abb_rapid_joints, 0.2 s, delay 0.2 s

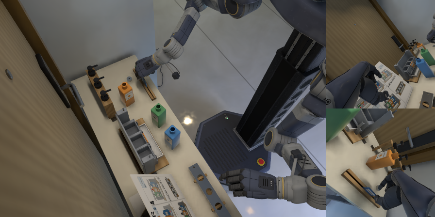R joints 85 56 -113 111 8 -68 38, 435 -353 73, 0 -42 -91, 100 0 0, 7, tips 15 31 124, 16 63 125, 7 43 74, -10 40 66, -22 39 60. L joints 20 18 29 112 67 -104 -54, 438 264 255, 44 -37 -82, -63 53 -57, 26, tips 15 -19 124, 15 -75 125, 6 -43 74, -10 -41 66, -21 -39 60. Torso joints 629. Base. Camera 707 345 1058, -23 -44 -87, -87 49 -1
T_ROB_R: MoveAbsJ [85.0,56.2,-113.5,110.5,7.7,-67.7,38.0], vmax, fine, tool0;
T_ROB_R: g_MoveTo 7.2;
T_ROB_R: Set_thumb [15.5,30.9,124.1];
T_ROB_R: Set_index [15.9,62.8,124.9];
T_ROB_R: Set_middle [6.6,43.4,73.9];
T_ROB_R: Set_ring [-9.9,40.2,66.0];
T_ROB_R: Set_little [-21.5,38.6,59.9];
T_ROB_L: MoveAbsJ [20.0,18.3,28.7,112.4,67.1,-104.1,-54.2], vmax, fine, tool0;
T_ROB_L: g_MoveTo 25.8;
T_ROB_L: Set_thumb [15.1,-18.6,124.4];
T_ROB_L: Set_index [14.9,-75.3,125.4];
T_ROB_L: Set_middle [6.2,-43.4,74.4];
T_ROB_L: Set_ring [-9.7,-40.6,66.2];
T_ROB_L: Set_little [-21.2,-39.2,59.9];
Set_torso [629.1];
Set_base [0.0,0.0,0.0];

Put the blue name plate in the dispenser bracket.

T_ROB_R: MoveAbsJ [85.4,53.8,-116.0,107.2,4.2,-65.1,39.4], vmax, fine, tool0;
T_ROB_R: g_MoveTo 7.1;
T_ROB_R: Set_thumb [15.4,31.1,124.1];
T_ROB_R: Set_index [15.8,62.7,124.9];
T_ROB_R: Set_middle [6.5,43.6,73.7];
T_ROB_R: Set_ring [-10.0,40.2,65.7];
T_ROB_R: Set_little [-21.1,39.1,59.6];
T_ROB_L: g_MoveTo 25.9;
T_ROB_L: Set_thumb [15.2,-18.4,124.4];
T_ROB_L: Set_index [14.4,-75.7,125.2];
T_ROB_L: Set_middle [6.1,-43.5,74.8];
T_ROB_L: Set_ring [-9.7,-40.7,66.1];
T_ROB_L: Set_little [-21.0,-39.2,60.2];
Set_base [0.1,0.0,0.0];
